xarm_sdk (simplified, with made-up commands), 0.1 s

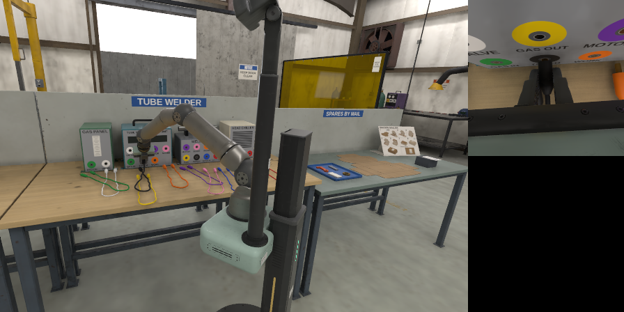R 797 -145 51, 47 -34 -82, -59 -81 0, 18. Base. Camera -347 832 530, 46 -84 -28, -87 -49 5
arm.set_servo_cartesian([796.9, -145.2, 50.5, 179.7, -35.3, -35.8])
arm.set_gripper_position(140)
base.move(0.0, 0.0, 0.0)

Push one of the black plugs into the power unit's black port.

arm.set_servo_cartesian([807.7, -156.0, 51.4, 179.8, -36.7, -35.8])
arm.set_gripper_position(0)
base.move(-0.1, 0.1, 0.0)
